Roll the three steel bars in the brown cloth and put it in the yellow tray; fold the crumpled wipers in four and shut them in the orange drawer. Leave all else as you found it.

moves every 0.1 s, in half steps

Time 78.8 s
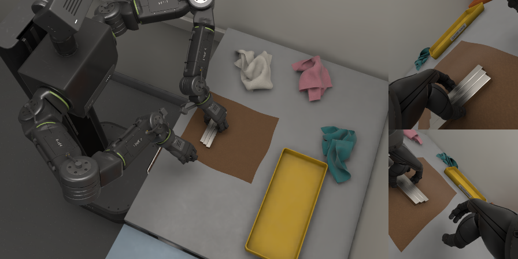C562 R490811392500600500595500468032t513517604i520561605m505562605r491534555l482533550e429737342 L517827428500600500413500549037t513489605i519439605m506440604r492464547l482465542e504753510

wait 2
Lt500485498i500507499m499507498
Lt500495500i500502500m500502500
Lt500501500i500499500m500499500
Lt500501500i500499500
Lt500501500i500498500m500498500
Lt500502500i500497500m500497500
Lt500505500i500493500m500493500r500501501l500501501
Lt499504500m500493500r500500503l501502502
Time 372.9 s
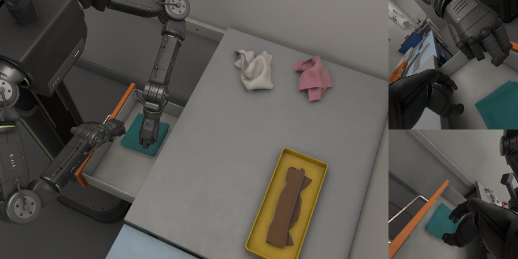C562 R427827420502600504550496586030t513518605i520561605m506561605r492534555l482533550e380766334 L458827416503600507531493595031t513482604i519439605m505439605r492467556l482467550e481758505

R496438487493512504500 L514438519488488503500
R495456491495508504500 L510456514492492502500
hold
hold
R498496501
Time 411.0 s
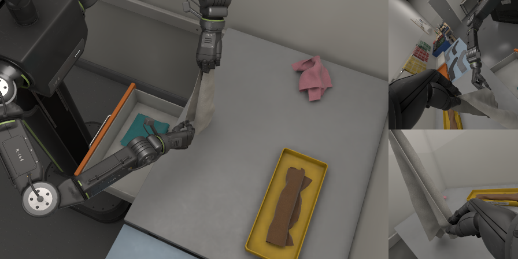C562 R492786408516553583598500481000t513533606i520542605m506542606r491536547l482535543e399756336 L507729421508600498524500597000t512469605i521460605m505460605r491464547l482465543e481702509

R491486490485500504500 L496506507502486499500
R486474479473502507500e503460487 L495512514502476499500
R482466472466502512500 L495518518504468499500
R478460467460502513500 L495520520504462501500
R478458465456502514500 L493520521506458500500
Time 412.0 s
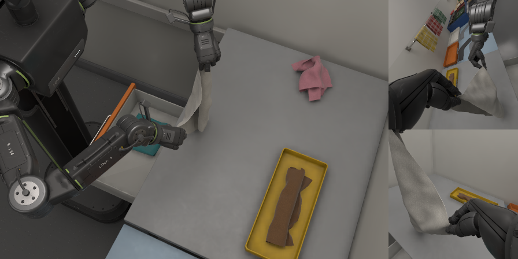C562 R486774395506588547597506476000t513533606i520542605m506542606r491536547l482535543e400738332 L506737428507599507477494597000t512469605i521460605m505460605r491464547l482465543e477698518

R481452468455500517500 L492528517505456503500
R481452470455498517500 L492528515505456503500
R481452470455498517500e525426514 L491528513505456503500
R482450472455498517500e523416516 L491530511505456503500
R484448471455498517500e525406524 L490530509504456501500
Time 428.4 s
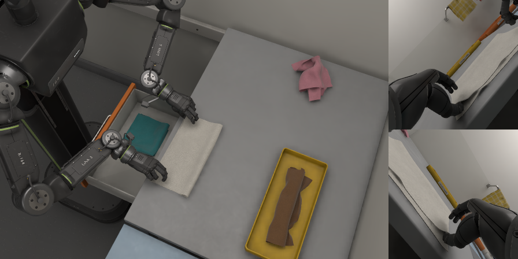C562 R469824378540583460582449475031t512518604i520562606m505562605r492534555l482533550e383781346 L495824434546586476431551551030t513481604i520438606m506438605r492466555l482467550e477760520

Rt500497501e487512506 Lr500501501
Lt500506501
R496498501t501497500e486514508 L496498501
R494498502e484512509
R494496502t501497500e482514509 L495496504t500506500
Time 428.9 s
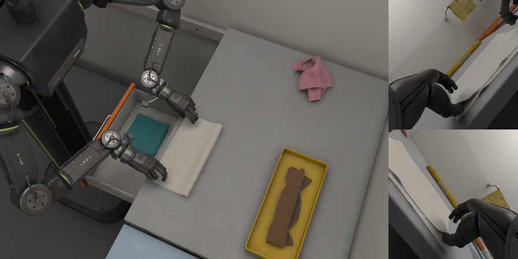C562 R468824378539583460582449475032t513517605i520562606m505562605r492534555l482533550e381783347 L494824434546586476431551551032t512482605i520438606m506438605r492467556l482467550e477760520

R492494502e481512507 L491496505
R490492503e483510505 L490494507
R487490504500498500500t499500500e481508505 L486490508t501504500e493506512
R485488504t500502500e480508503 L486488508502498501500e490508515
R485486506501498502500e480506503 L484484509t500499500e488508518
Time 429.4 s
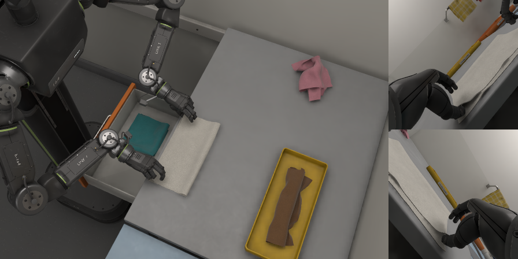C562 R467823379540583461582449475034t513515605i520562606m505562605r492534555l482533550e377785348 L493823436546586477431551551037t513487604i520438606m506438605r492467556l482467550e476761522

R485480506502500508500t500502500e486504502 L484478509506498507500t500496500
R485472506504500513500e492502502 L486472508507498510500
R490458509506500523500e494510510 L488460508514500519500
R494446514511498532500e476550556 L489448505520500526500
R496438516512498536500e457602638 L491442505523500531500
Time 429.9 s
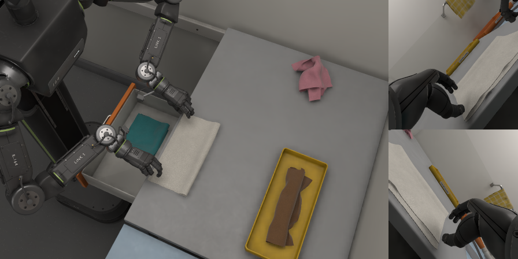C562 R464818380533587463586456474032t513517605i520562606m505562605r492534555l482533550e375787350 L490818437540590481427544553033t513484605i520438606m506438605r492467556l482467550e476757524

R497436513512498536500e453634743 L491440505524500533500e524434497
R492446500509502531500e473618798 L491446505521500530500e523438494
R485464492506504529500e501572805 L493456504517500524500e519446493
R482484488502504522500e517528732 L495470504513500517500
R485496492e516506641
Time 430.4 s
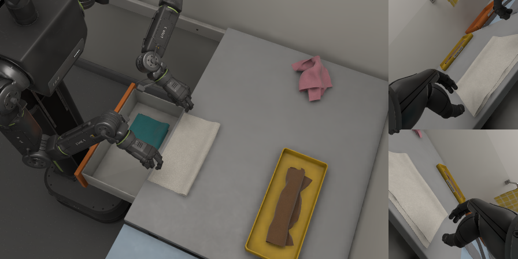C562 R463807382512595471594480473032t513517605i520562606m505562605r492534555l482533550e371806398 L488808439521598495421520558033t513484605i520438606m506438605r492467556l482467550e480746524

Re509498564
R495500497499502502500
hold
hold
R501498504501494502500t500499500i500501500m500501500e505500505 L501498496501506502500t500501500i500499500m500499500
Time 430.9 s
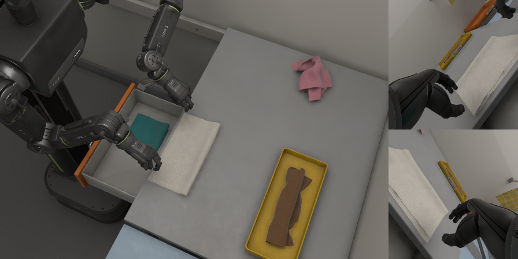C562 R462807381509595470594483472032t513517605i520562606m505562605r492534555l482533550e372806406 L488807438519598497420517558033t513484605i520438606m506438605r492467556l482467550e480745524

R502498508503486503500t500493500i500506500m500506500e510498514 L503496489501512502500t500506500i500493500m500493500
R505498511508478506500t500491500i500509500m500509500e519494540 L511496480504522505500t500508500i500491500m500492500
R505498509507480504500e518494543 L514494475504528507500m500493500
R502498506e513494534 L513496480504524505500
hold
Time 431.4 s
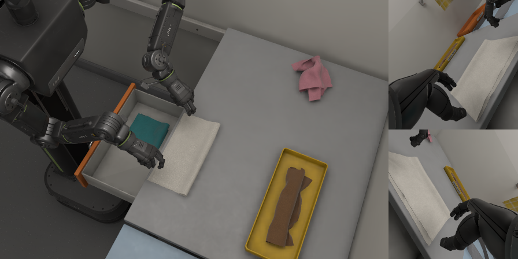C562 R464807383509596475597486482049t513509605i520570606m506570605r492534555l482533550e374805412 L490807435515599497428513568049t513491605i520430606m506430605r492467556l482467550e481742523

hold
L498498499
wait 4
L498498499
hold
hold
R501506498505498496500e497502488 L502498491501506502500
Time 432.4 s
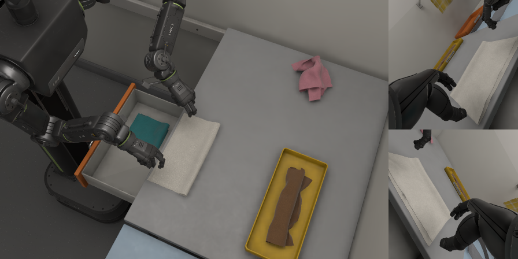C562 R464807383509596475597486482050t513508605i520571606m506571605r492534555l482533550e374805412 L491807435515599497430513570049t513491605i520429606m506430605r492467556l482467550e481741523

R507514496512496492500e491504475 L506498484501514504500
R512526492521496486500e480506458 L515498471502526508500
R516532491528494480500e472508443 L522496461503534510500
R518534497530490481500e469506434 L524496452503540512500
R518530503527484484500e472504423 L523496450503540510500
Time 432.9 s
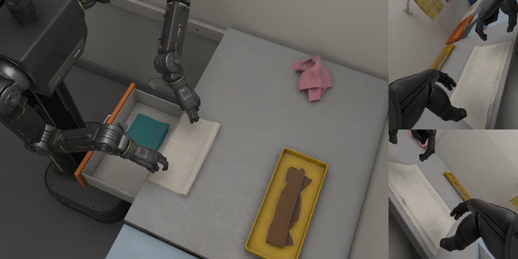C562 R467812383519598490597480484050t513508605i520571606m506571605r492534555l482533550e371806405 L494807428508600496444508583049t513491605i520429606m506430605r492467556l482467550e483738520

R515522510518474491500e483498407 L521500455502540508500
R512514513510466497500e493494394 L516502460502538506500
R511510516505458503500e504486389 L513502465503536503500
R509506516502456506500e514484401 L513502465503536503500
R509506518500454508500 L513504465503536503500
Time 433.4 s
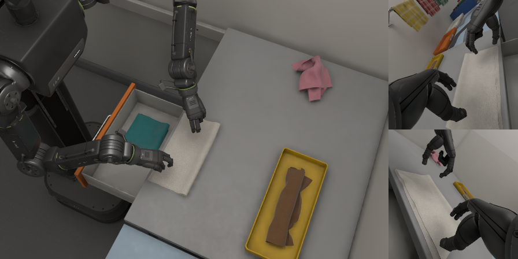C562 R470815386520598500598480506050t513508605i520571606m505571605r492534555l482533550e369805386 L497808421504600497467504594049t513491605i520429606m506430605r492467556l482467550e485731512

R508504521500454508500 L513504465503536503500e510466437
R509502525500454508500e520484459 L515504465502536501500e507478442
R509500526500454506500e535478440 L515506465502534501500e505500451
R510500528500454506500e538474429 L513506463502536501500e504528462
R510502528498454507500e543466417 L513508463503536503500
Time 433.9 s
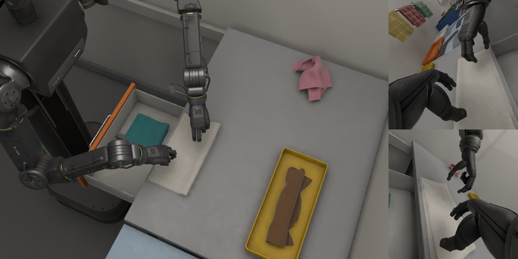C562 R472816391515599504593484533050t513508605i520571606m505571605r492534555l482533550e375801374 L500809415502600499488501599049t513491605i520429606m506430605r492467556l482467550e487728502

R510500528498454509500e547460423 L511508464503536503500
R510502528498454507500e550456432 L509512466501534502500
R510502530496454507500e554456439 L507512467499532502500
R511500532496454507500e556456449 L505514467498530501500
R512500536493454506500e560456456 L506516469498530501500
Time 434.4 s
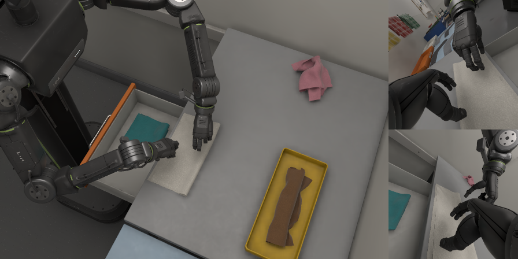C562 R474817397508600505580490560050t513508605i520571606m505571605r492534555l482533550e384794361 L502811407499600500511500599049t513491605i520429606m506430605r492467556l482467550e486738495

R512500536493454506500e563454466 L508516469499528498500
R513500538493454506500e565454472 L508516469499528498500
R513500538493454506500e567454479 L508516469499528498500
R511500539495454505500e569454485 L508518469500528500500
R510500537495456505500e566456492 L506518469500528500500
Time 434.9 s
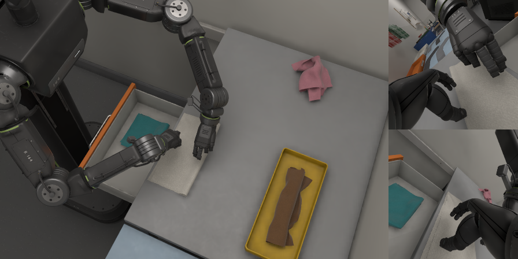C562 R477817405502600502555497583050t513508605i520571606m505571605r492534555l482533550e396785356 L504815400499600500532500595049t513491605i520429606m506430605r492467556l482467550e484746486

R509498531495462505500e559460496 L505514474500524500500
R507498525495470504500e548468501 L502512479499518498500
Re532480502
R501498510 L498502494499506498500
R499498504
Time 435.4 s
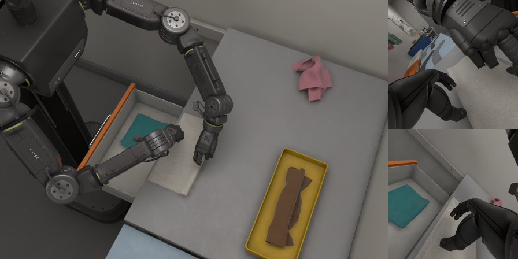C562 R478817408500600500541500591050t513508605i520571606m505571605r492534555l482533550e404779355 L505817397500600500541500591049t513491605i520429606m506430605r492467556l482467550e482750478

hold
L498498501500500500500
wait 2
R498504501 L497504503
R499512502 L497510503
R499520502 L497520505
